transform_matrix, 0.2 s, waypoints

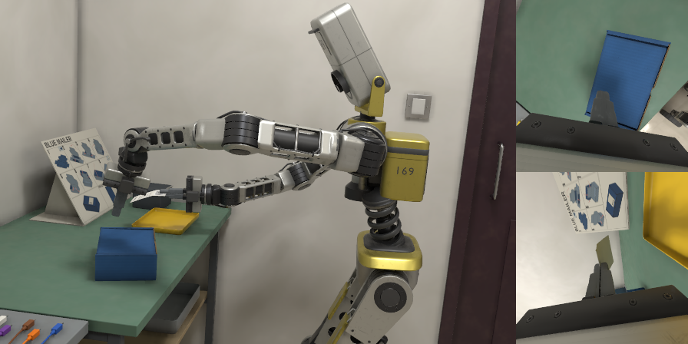R 645 -134 933, 98 17 -3, -3 -1 -100, 0. L 663 212 960, 32 -13 -94, -89 -39 -25, 0. Base. Camera 101 1630 1376, 14 -97 -19, -99 -15 7
right matrix: 0.173 -0.033 0.984 0.645 -0.985 -0.010 0.173 -0.134 0.005 -0.999 -0.034 0.933; gripper: 0.000
left matrix: 0.330 -0.889 0.318 0.663 -0.913 -0.386 -0.133 0.212 0.241 -0.246 -0.939 0.960; gripper: 0.000
base: 0.000 0.000 0.000

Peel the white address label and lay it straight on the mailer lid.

right matrix: 0.179 -0.036 0.983 0.637 -0.984 -0.011 0.178 -0.079 0.004 -0.999 -0.038 0.931
left matrix: 0.318 -0.893 0.318 0.663 -0.917 -0.375 -0.137 0.213 0.241 -0.248 -0.938 0.960
